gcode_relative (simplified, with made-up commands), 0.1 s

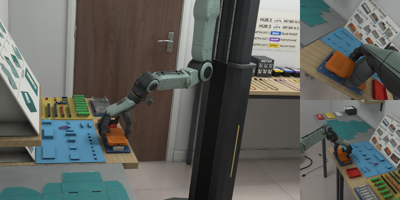R 515 53 38, 1 0 -100, 95 -31 1, 73, tips 20 10 149, 31 102 150, 9 103 150, -14 49 74. Camera 1319 1510 705, -53 -80 -29, -85 53 9

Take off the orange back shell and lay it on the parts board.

G91 G1 X0.2 Y0.3 Z1.2 A0.2 B0.7 C0.0 S58.7
M100 (ring) 0.0 0.5 -1.1
